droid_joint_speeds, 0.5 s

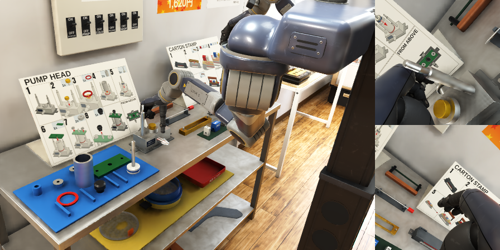R joints 75 78 -51 109 73 -96 22, 446 -353 351, 0 0 -100, 100 0 0, 96, tips 15 -12 123, 21 106 124, 4 106 125, -13 107 122, -28 104 102. L joints -63 49 57 65 -55 -60 8, 573 -40 71, 1 18 -98, -100 9 0, 71, tips 15 12 123, 15 -106 124, 6 -43 74, -10 -40 66, -21 -39 59. Torso joints 626. Base. Camera -182 752 643, 53 -71 -46, -78 -63 7

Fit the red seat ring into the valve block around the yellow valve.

[0.00, 0.00, 0.00, 0.00, 0.00, 0.00, 0.00, 0.00, 0.000, 0.000, 0.000, 0.000, 0.000, 0.000, 0.000, 0.000, 0.000, 0.000, 0.000, 0.000, 0.000, 0.000, 0.000, -0.03, 0.20, -0.02, 0.24, -0.06, -0.27, -0.22, 0.55, 0.000, -0.033, -0.006, 0.000, 0.038, -0.013, 0.000, 0.000, 0.000, 0.000, 0.000, 0.000, 0.000, 0.000, 0.000, 0.002, 0.000, 0.000, 0.000]
